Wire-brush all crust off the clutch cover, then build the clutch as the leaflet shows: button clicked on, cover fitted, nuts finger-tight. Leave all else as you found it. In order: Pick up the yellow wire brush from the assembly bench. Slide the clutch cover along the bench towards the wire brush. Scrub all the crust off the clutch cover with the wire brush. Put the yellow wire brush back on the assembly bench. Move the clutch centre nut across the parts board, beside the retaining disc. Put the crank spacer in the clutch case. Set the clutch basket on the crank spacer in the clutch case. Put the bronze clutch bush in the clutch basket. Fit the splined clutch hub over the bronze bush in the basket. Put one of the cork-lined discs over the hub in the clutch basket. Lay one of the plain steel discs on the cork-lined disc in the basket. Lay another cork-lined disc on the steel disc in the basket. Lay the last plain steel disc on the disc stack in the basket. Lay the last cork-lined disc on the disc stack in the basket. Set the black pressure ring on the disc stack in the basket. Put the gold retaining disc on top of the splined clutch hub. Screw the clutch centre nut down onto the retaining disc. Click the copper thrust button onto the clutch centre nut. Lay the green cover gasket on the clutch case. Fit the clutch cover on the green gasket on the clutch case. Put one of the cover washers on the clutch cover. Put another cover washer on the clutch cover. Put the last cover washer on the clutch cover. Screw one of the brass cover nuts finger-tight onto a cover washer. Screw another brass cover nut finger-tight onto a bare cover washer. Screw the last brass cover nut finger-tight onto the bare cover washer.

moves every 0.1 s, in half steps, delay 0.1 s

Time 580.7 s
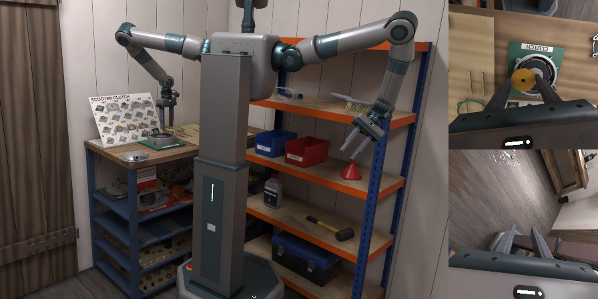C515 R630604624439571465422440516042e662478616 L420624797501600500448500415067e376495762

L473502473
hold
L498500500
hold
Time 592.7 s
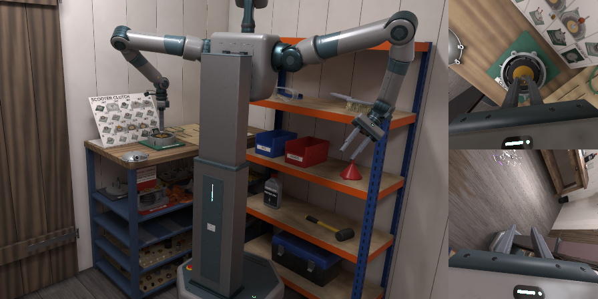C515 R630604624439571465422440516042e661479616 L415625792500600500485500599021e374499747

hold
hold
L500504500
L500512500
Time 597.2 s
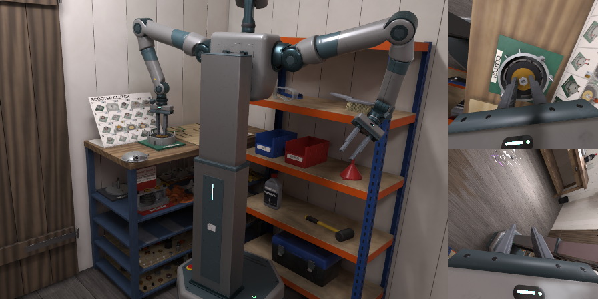C515 R630604624439571465422440516042e662479616 L415633792500600500407500536031e391485798

L498496500500428500500
L500496500500388500500
L500498498500368500500e472508449
L500498498500364500500
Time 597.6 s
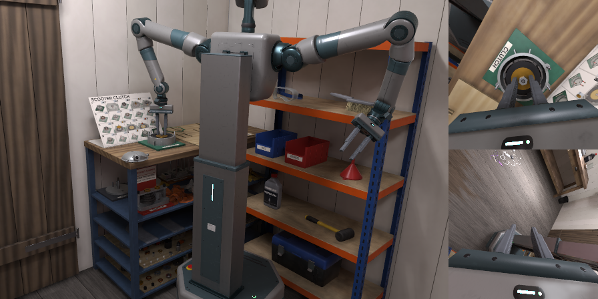C515 R630604625439571465422440516042e662479616 L415632792500600500401500489031e389484794

L500498498500364498500
L500498500500364500500
L500500500500362500500
L500500500500362500500
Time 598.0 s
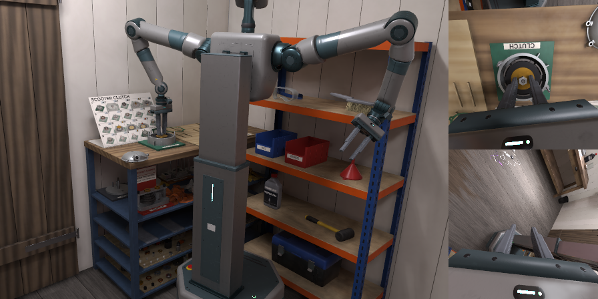C515 R630604624439571465422440516042e662479616 L415632792500600500444500417031e384486784

L500500500502362500500
L500500500502364500500
L500500500500364500500
L500498500500364500500e475540417
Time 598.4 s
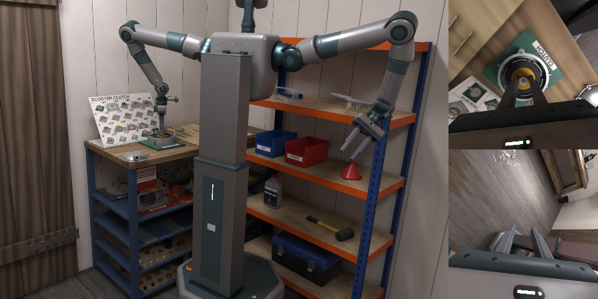C515 R630604624439571465422440516042e661479616 L415632792500600500528500404031e379491772

L498498500500362500500
L500500500500362500500
L498500500500364500500
L498500500502364500500e489562410
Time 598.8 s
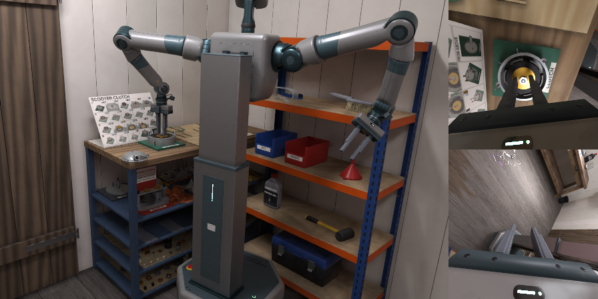C515 R630604624439571465422440516042e661479616 L415632792500600500592500460031e375499757

L498500500502364500500
L500500500500362500500
L500498498500362500500e505580414
L500500500500362500500
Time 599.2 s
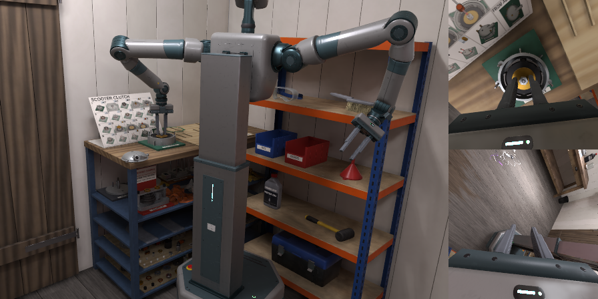C515 R630604624439571465422440516042e661479616 L415632792500600500590500544031e374511742

L500500498500364500500
L500500500500364500500
L500500500500362500500e526590433
L500500500500388500500
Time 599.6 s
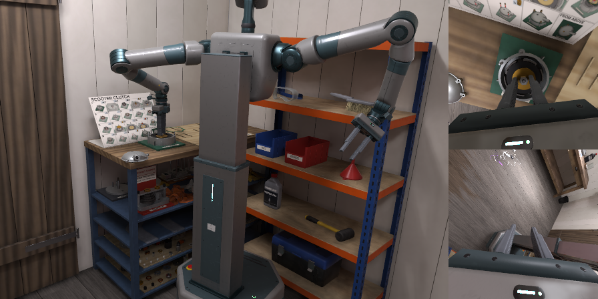C515 R630604624439571465422440516042e661479616 L415632792500600500524500597031e376526728

L500502500500434500500e511532480
L498502502500476500469
hold
hold
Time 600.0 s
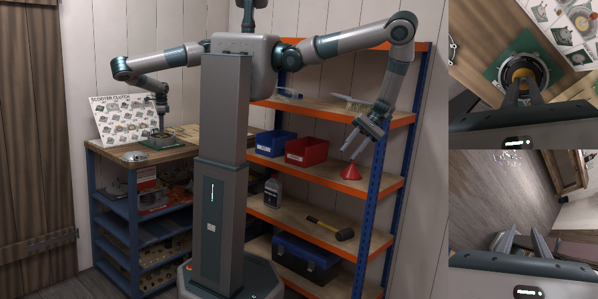C515 R630604624439571465422440516042e661479616 L415633792500600500484500599021e379534722

hold
L500500498500526500500
L500500500500572502500
L500502500500614502500
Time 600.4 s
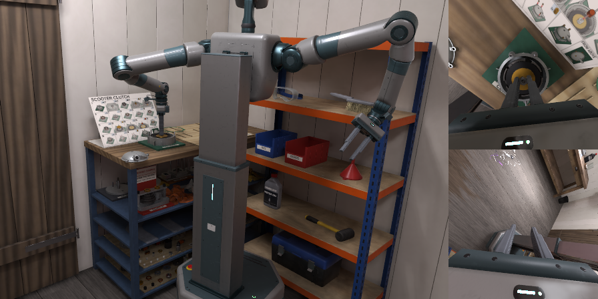C515 R630604624439571465422440516042e661479616 L415633792500600500493500600021e379533722

L500502500500634502500
L500502500498638500500e482416573
L500502498498640500500
L500502498500640502500
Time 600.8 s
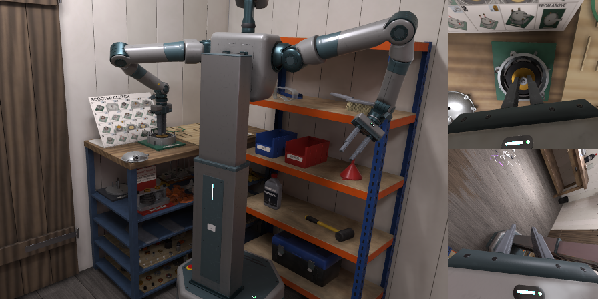C515 R630604624439571465422440516042e661479616 L415633792500600501568499573021e375519734

L500502498500640502500
L500502498498638502500
L500502498498638502500e509438592
L500502498498640502500
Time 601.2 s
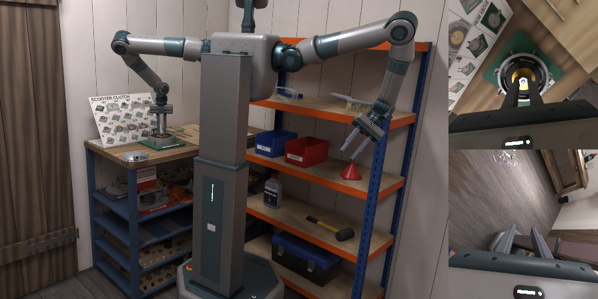C515 R630604624439571465422440516042e661479616 L415633793500600501600500495021e374505749

L500502498498640502500
L498502498498640502500
L498502498498638502500
L498502498500638502500
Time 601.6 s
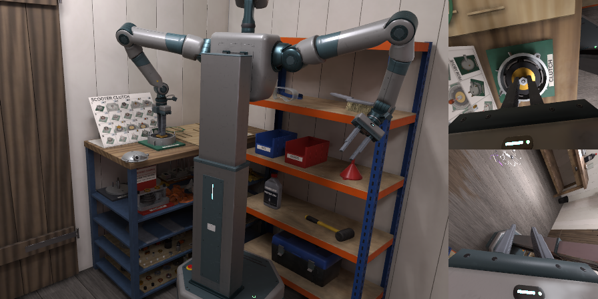C515 R630604624439571465422440516042e662479616 L415633792501600501560500420021e377495765

L498502498500638502500
L498502498500638502500
L498502498500638502500
L498502498500638502500
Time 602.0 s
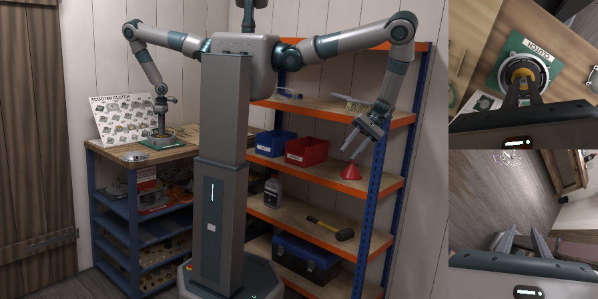C515 R630604624439571465422440516042e662479616 L415633792501600500477500403021e382489779

L498502498500638502500
L498502498500638502500
L498502498500638502500
L498502498500636502500
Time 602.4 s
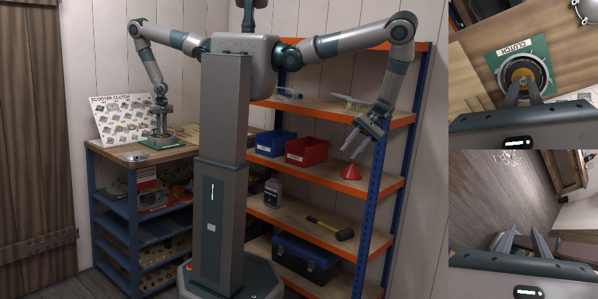C515 R630604624439571465422440516042e661479616 L415633792500600500411500455021e386486789

L498502498500634500500
L498502498500612500500
L498502498500568502500
hold
